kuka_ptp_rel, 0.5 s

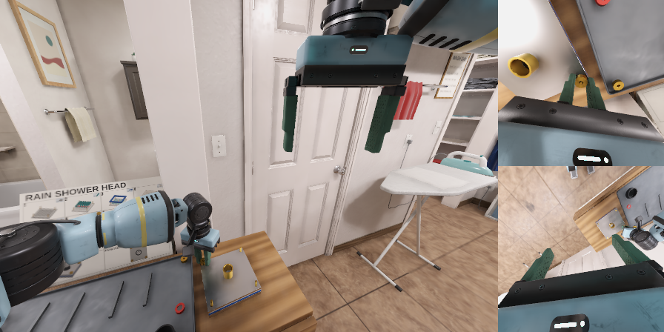R joints 155 21 -87 76 -52 115 -115, 418 -106 487, 0 0 -100, 0 100 0, 110. L joints 108 27 -97 76 89 -81 34, 578 168 49, 0 0 -100, 26 97 0, 22. Torso joints 450. Base. Camera 181 3 543, 93 3 -36, 3 -100 0

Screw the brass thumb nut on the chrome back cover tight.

R: PTP_REL {A1 -0.29, A2 0.11, A3 -0.10, A4 0.23, A5 -0.05, A6 -0.20, A7 0.01}
L: PTP_REL {A1 -0.14, A2 -0.13, A3 -0.39, A4 -0.16, A5 0.12, A6 0.38, A7 -62.94}
L: GRIP(0.3)
SET_torso({t1 1.3})
